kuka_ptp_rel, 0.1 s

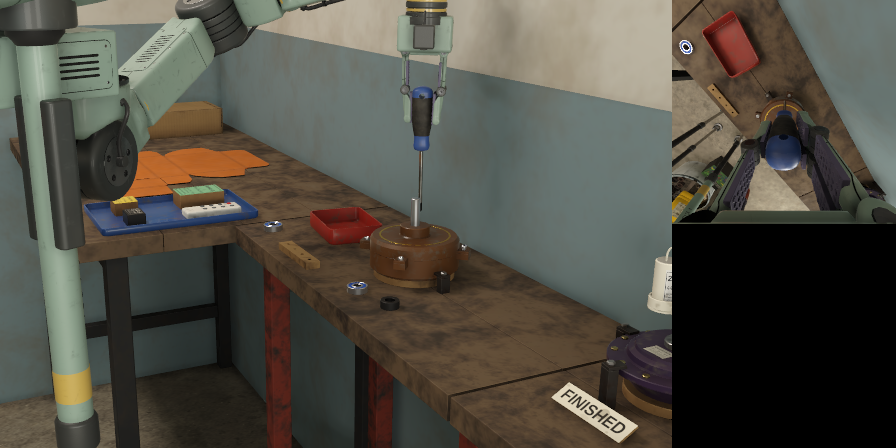R joints -24 116 78 79 64 106 -97, 720 -189 1050, -2 -1 -100, 57 -82 -1, 31. Torso joints 604. Base. Camera -400 -1068 1282, 69 66 -28, 69 -72 0

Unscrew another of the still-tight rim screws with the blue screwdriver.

PTP_REL {A1 -2.10, A2 -1.03, A3 -2.72, A4 4.48, A5 -0.10, A6 0.88, A7 8.70}
GRIP(21.6)
